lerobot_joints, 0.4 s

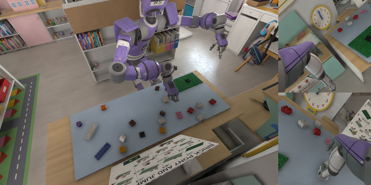R joints 112 53 -95 124 39 -84 95, 507 -181 45, 0 0 -100, 95 -32 0, 29, tips 16 16 107, 16 77 107, 6 43 74, -10 40 66. L joints 65 69 -15 115 77 -77 5, 500 311 161, 0 0 -100, -90 43 0, 71, tips 15 12 123, 15 -104 124, 6 -44 74, -10 -41 66. Torso joints 325. Base. Camera 789 -665 753, -51 38 -77, 65 76 -5
{"right_j1.pos": 111.6, "right_j2.pos": 53.1, "right_j3.pos": -94.9, "right_j4.pos": 124.2, "right_j5.pos": 38.7, "right_j6.pos": -84.1, "right_j7.pos": 95.3, "right_grip.pos": 30, "right_thumb_x.pos": 16.1, "right_thumb_y.pos": 16.3, "right_thumb_z.pos": 106.8, "right_index_x.pos": 16.0, "right_index_y.pos": 77.0, "right_index_z.pos": 107.4, "right_middle_x.pos": 6.2, "right_middle_y.pos": 43.1, "right_middle_z.pos": 74.3, "right_ring_x.pos": -9.9, "right_ring_y.pos": 39.9, "right_ring_z.pos": 66.2, "left_j1.pos": 64.9, "left_j2.pos": 69.2, "left_j3.pos": -14.8, "left_j4.pos": 114.5, "left_j5.pos": 77.4, "left_j6.pos": -76.7, "left_j7.pos": 4.9, "left_grip.pos": 74, "left_thumb_x.pos": 15.2, "left_thumb_y.pos": 12.3, "left_thumb_z.pos": 123.0, "left_index_x.pos": 15.2, "left_index_y.pos": -103.7, "left_index_z.pos": 124.4, "left_middle_x.pos": 6.0, "left_middle_y.pos": -43.8, "left_middle_z.pos": 74.3, "left_ring_x.pos": -10.1, "left_ring_y.pos": -40.5, "left_ring_z.pos": 66.3, "t1.pos": 325.4, "forward.pos": 0.0, "left.pos": 0.0, "turn_left.pos": 0.0}

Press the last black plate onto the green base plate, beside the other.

{"right_j1.pos": 111.2, "right_j2.pos": 66.6, "right_j3.pos": -93.8, "right_j4.pos": 119.9, "right_j5.pos": 40.7, "right_j6.pos": -72.5, "right_j7.pos": 84.5, "right_grip.pos": 30, "right_thumb_x.pos": 15.8, "right_thumb_y.pos": 16.9, "right_thumb_z.pos": 106.5, "right_index_x.pos": 15.7, "right_index_y.pos": 77.0, "right_index_z.pos": 107.3, "right_middle_x.pos": 6.3, "right_middle_y.pos": 43.1, "right_middle_z.pos": 74.4, "right_ring_x.pos": -9.9, "right_ring_y.pos": 39.9, "right_ring_z.pos": 66.3, "left_j1.pos": 65.0, "left_j2.pos": 69.2, "left_j3.pos": -14.9, "left_j4.pos": 114.5, "left_j5.pos": 77.3, "left_j6.pos": -76.8, "left_j7.pos": 5.0, "left_grip.pos": 74, "left_thumb_x.pos": 15.0, "left_thumb_y.pos": 12.0, "left_thumb_z.pos": 123.1, "left_index_x.pos": 15.1, "left_index_y.pos": -105.7, "left_index_z.pos": 124.2, "left_middle_x.pos": 6.0, "left_middle_y.pos": -43.8, "left_middle_z.pos": 74.2, "left_ring_x.pos": -10.1, "left_ring_y.pos": -40.6, "left_ring_z.pos": 66.2, "t1.pos": 325.5, "forward.pos": 0.0, "left.pos": 0.0, "turn_left.pos": 0.0}
